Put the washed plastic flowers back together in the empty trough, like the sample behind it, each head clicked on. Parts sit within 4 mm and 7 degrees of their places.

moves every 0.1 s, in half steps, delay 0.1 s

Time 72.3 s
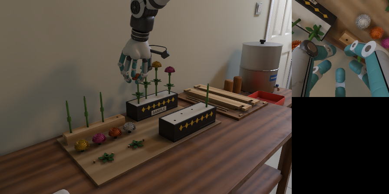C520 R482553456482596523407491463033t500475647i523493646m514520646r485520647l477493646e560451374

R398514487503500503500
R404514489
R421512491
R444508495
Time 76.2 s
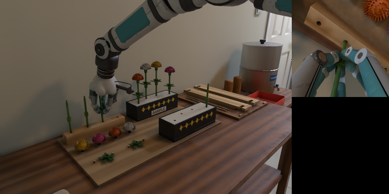C520 R455582453480595525408490462011t500489648i513496648m509512648r491512649l487496648e540481378

Rt500512493i486504491m491488491r509487490l513504491
Rt500518490i478507486m487482487r514481486l520506486
Rt500518488i477508483m486480484r515479483l522507484
R501484498t500518489i478507485m486480485
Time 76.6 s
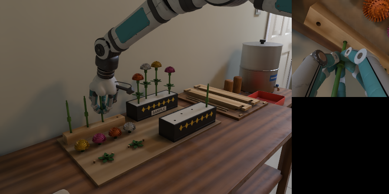C520 R455582453480595524408490462009t500490647i512496647m508511647r492511647l489497647e540481378

R501462498
R503444500l521506485
R506438500
R520438496
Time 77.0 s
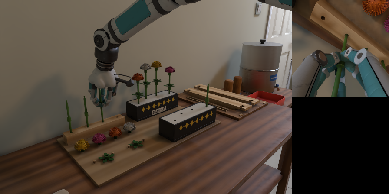C520 R455574453480595524408490462008t500490647i511496646m508511647r492510647l489497646e541478377

R547442488498500499500
R574450481497500497500
R590462477497500497500
R597474475497500497500
